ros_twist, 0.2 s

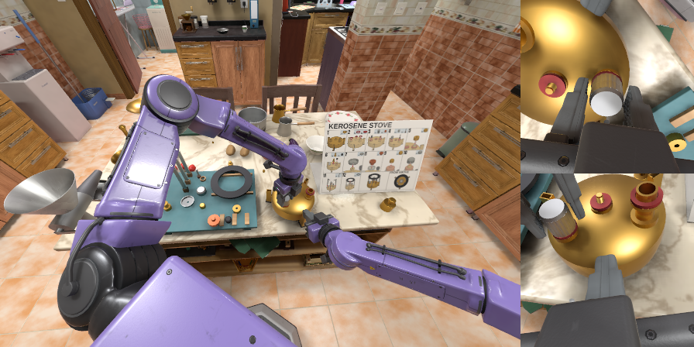R 488 69 94, 54 65 -53, 77 -64 1, 0. L 498 160 109, 1 0 -100, -94 33 -1, 40. Base. Head 31 49. Camera 114 39 702, 56 34 -75, 51 -86 0

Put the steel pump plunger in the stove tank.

right_twist: {linear: {x: 0.000, y: 0.000, z: 0.000}, angular: {x: 0.00, y: 0.00, z: 0.00}}
right_gripper: {position: 0.000}
left_twist: {linear: {x: 0.004, y: 0.001, z: -0.002}, angular: {x: -0.01, y: 0.01, z: -0.09}}
left_gripper: {position: 0.040}
cmd_vel: {linear: {x: 0.000, y: 0.000}, angular: {z: 0.00}}
head: {pan: 0.00, tilt: 0.00}
